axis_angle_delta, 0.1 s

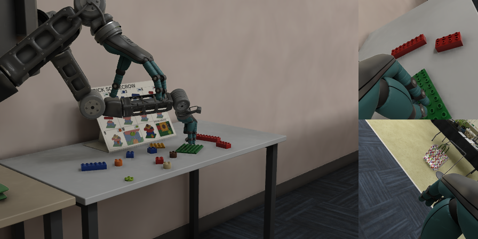R 564 -298 1137, 0 0 -100, 100 0 0, 96, tips 15 -12 123, 21 106 124, 4 106 125, -13 107 122. L 479 634 790, 1 1 -100, -7 -100 -1, 0, tips 15 -41 124, 24 -53 127, 6 -52 125, -10 -41 61. Base. Camera 936 -1368 1308, -24 95 -20, 97 25 0

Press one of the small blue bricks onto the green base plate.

right position: -0.1 0.0 0.0
left position: -2.9 -0.9 0.4; rotation: 0.00 0.00 -1.00 7.0; gripper: 3.6; thumb: 0.0 2.3 0.0; index: 0.1 -2.3 -0.1; middle: 0.0 -1.9 0.0; ring: 0.0 0.1 0.4
base: 0.0 0.0 0.0
